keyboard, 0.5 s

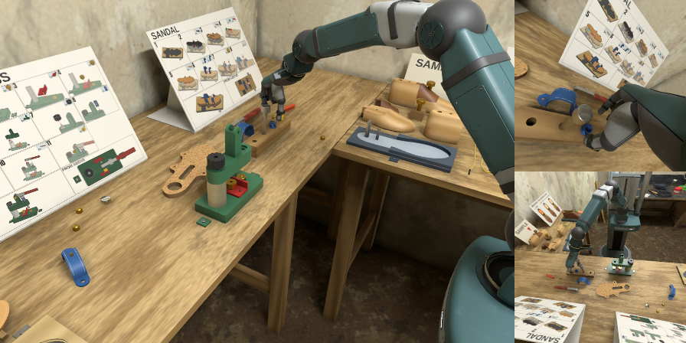R 55 473 1021, 0 100 0, -54 0 84, 30, tips 15 16 124, 15 78 125, 6 44 74. Base. Camera 554, 2 55 83, 100 -3 0

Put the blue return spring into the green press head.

> d1 f1
